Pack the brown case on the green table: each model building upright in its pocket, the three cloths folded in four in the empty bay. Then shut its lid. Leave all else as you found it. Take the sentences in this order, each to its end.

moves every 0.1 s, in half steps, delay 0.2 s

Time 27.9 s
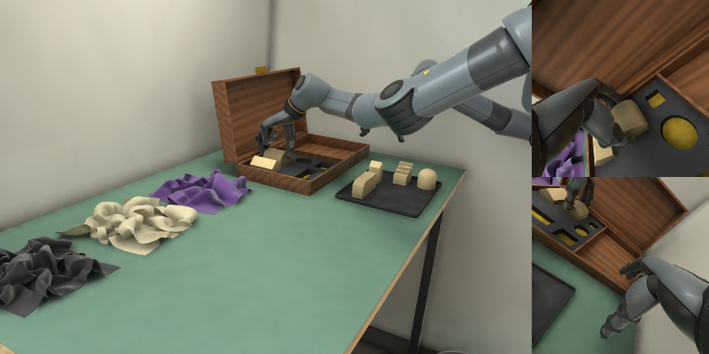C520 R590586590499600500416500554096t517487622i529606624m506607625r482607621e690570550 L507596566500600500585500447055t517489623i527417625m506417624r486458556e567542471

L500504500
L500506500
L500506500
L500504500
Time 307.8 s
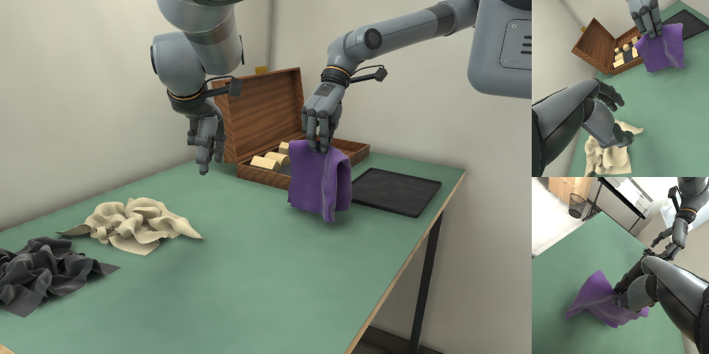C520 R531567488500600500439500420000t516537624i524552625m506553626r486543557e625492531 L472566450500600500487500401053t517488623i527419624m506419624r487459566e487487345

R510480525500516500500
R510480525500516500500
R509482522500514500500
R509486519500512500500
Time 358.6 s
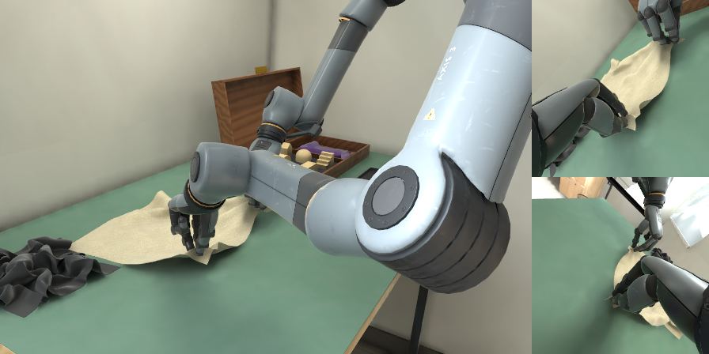C520 R499598474499600498451497413000t516538623i524548624m506547624r486543557e563482513 L470599429496600507552508415000t518461622i524445625m506448623r486457557e530538330

R513490506500514500500 L507488499500508500500
R512490503500512500500 L507488499500508500500
R512490503500512500500 L508486497498508499500
R512488503500514500500 L508486497498508499500
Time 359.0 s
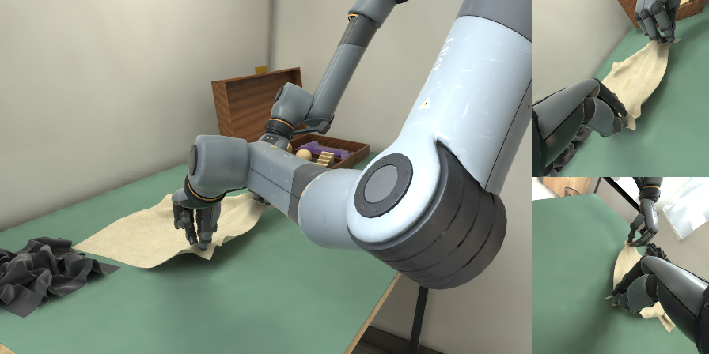C520 R501596475498600498443497418000t516539623i524548624m506547624r486543557e568480518 L471597428497600507547507412000t518461622i524445625m506448623r486457557e528535328

R513488506500514500500 L507488499499508497500
R514490504498514499500 L507488499498508499500
R514490504500514500500 L508488497500508500500
R513490506500512500500 L506488496500508500500
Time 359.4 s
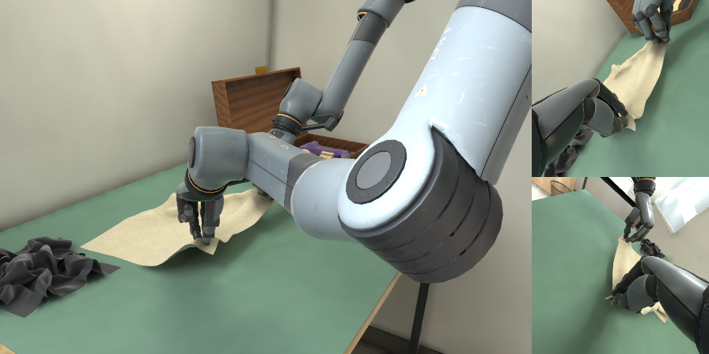C520 R504593476498600498435498424000t516539623i524548624m506547624r486543557e574480522 L473594428498600506542506409000t518461622i524445625m506448623r486457557e526532326

R513490506500512500500t504528487 L506488496498508499500
R511490505500514500500 L506488496498508499500
R511492505500512500500 L504488497500508500500
R510492507500510500500 L504490497500506500500
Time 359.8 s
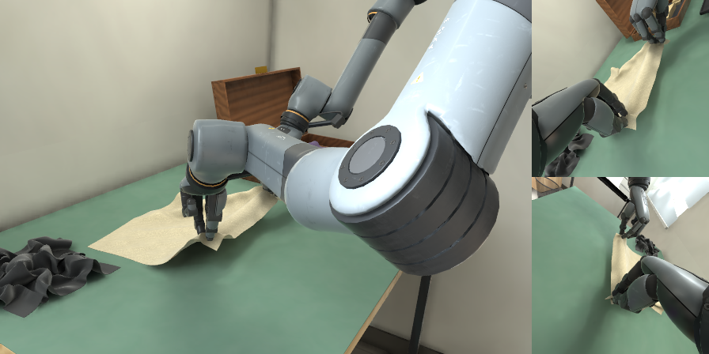C520 R506591476498600498428497431000t516539623i524548624m506547624r486543557e580481526 L475591428498600506536506407000t517461622i524445625m506448623r486457557e524530324

R508494506500510500500 L502492496498504499500m500511494
R506496505 L502494496498504499500
R504496506502504501500
R505498504502504501500
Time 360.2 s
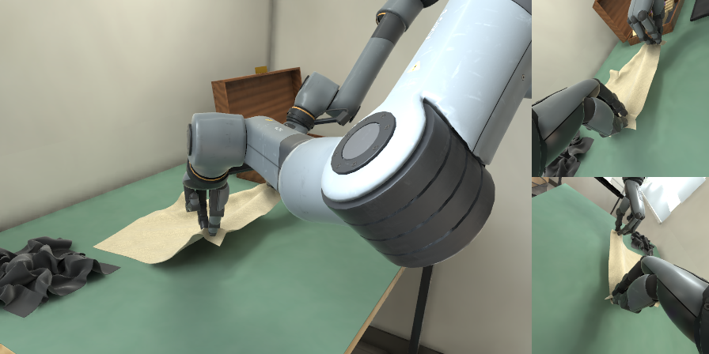C520 R508589477498600497423497437000t516539623i524548624m506548624r486543557e586482528 L476589428499600506532506405000t517461622i524445625m506448623r486457557e522527323

R503502504 L497500496
hold
hold
hold
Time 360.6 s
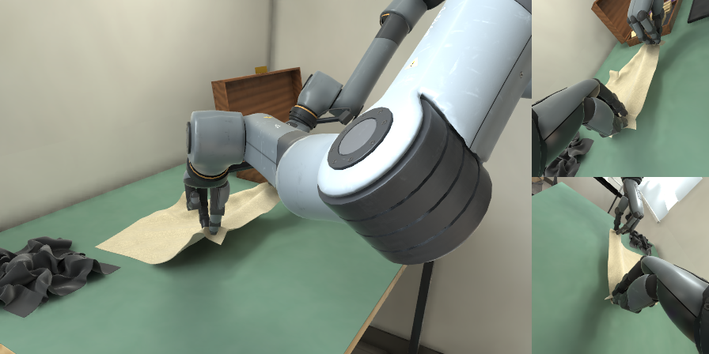C520 R509588477497600498421496438000t516539623i524548624m506548625r486543557e588483529 L476588428500600506531506405000t517461622i524445625m506448623r486457557e521527323

hold
R509500504 L505500498499502502500
R518502504 L514502498499504502500
R530502503 L525502499499506502500
R540502504 L535502501497506501500
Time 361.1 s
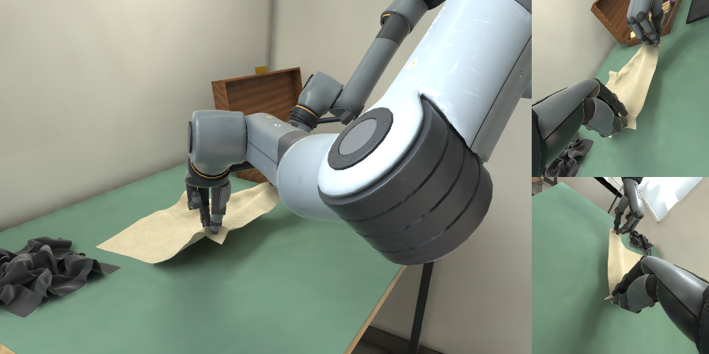C520 R510588477497600498421496438000t516539623i524548624m506548624r486543557e588483529 L477588428499600506530506405000t517461622i524445625m506448623r486457557e522527323

R547502502 L544502501497508501500
R553504501 L549504499499510502500
R554504494 L550504493
R552502489 L549502485
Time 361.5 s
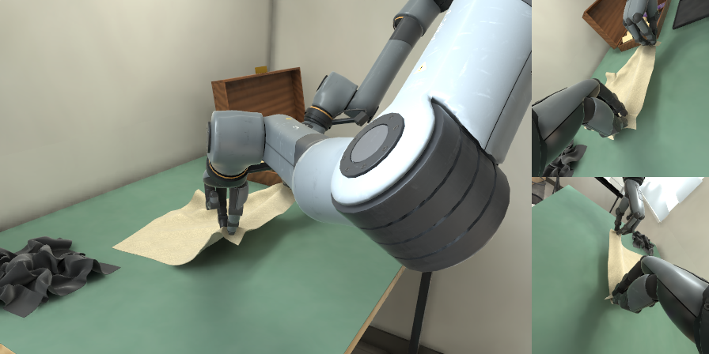C520 R518588477497600498421496438000t516539623i524548624m506548624r486543557e596484531 L485589429499600505524505403000t517461622i524445625m506448623r486457557e524527322

R552502484499500497500 L549502481
R551502482 L549504476
R550502479 L547502476
R549502476 L547500476
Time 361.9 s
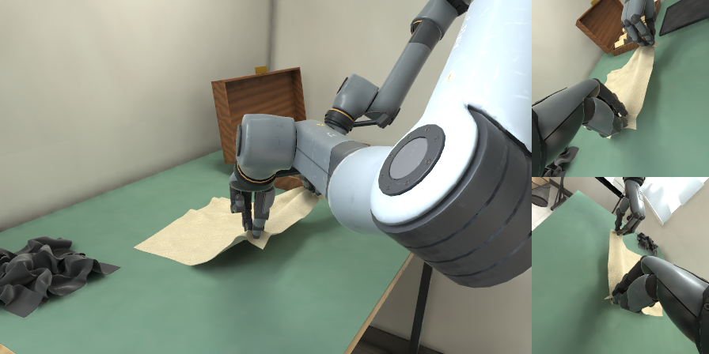C520 R529588474497600498421496438000t516539623i524548624m506548624r486543557e605486533 L496589426498600505523506403000t517461622i524445625m506448623r486457557e530528318

R547502476 L546500473i499518493
R548500474 L545500470
R548500474 L543498469
R546500473 L543498469
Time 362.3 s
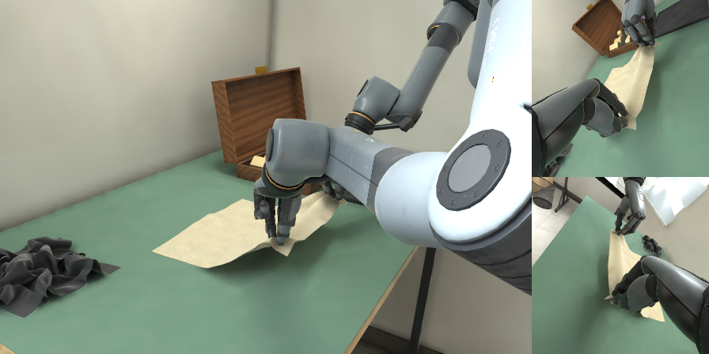C520 R539588469497600497421496439000t516539623i524548624m506548624r486543557e614489533 L506589421498600505522505403000t517461623i524445625m506449623r486457557e537526312

R541500475 L540500472t503474488
R537500478 L533500476
R529500485 L525498481
R520500490 L515500487
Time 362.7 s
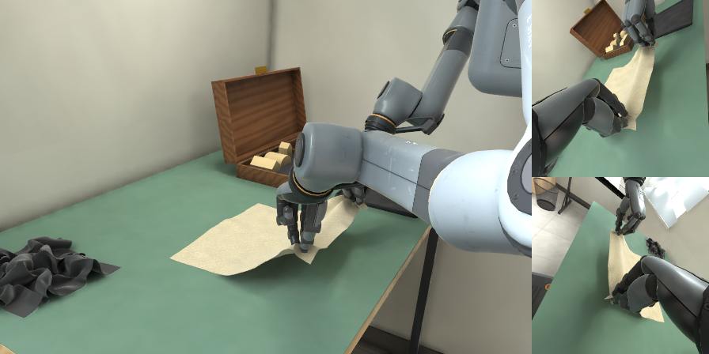C520 R548588463497600497421496439000t516539623i524548624m506548624r486543557e622491532 L516589415499600505522505403000t517461623i524445625m506449623r486457557e545523306

L508500493
R503502499501500498500 Lm500511494
hold
hold
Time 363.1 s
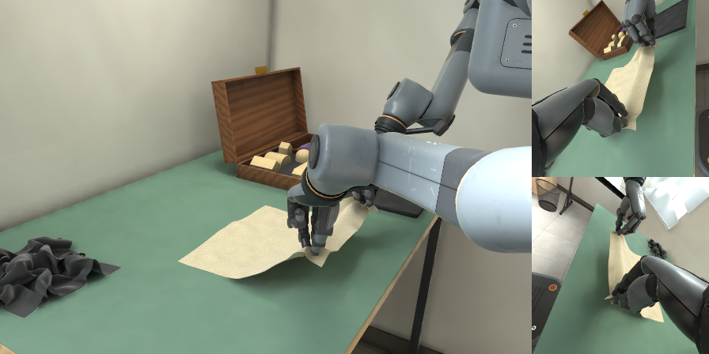C520 R552587461497600498421496439000t516539623i524548624m506548624r486543557e626492531 L519589413499600505522505403000t517461623i524445625m506449623r486457557e549521304

hold
hold
R498490499 L496492498
R496480498 L495480497
R495470497 L491468496
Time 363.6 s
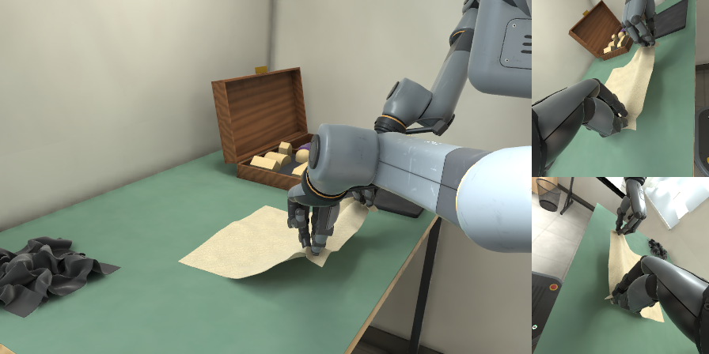C520 R552587461498600498421497439000t516539623i524548624m506548624r486543557e625492531 L519588413499600505522505403000t517461623i524445625m506449623r486457557e549521304

R490464498 L491464496
R483474503 L484474501
R473488510 L474488508
R466500517 L465500514
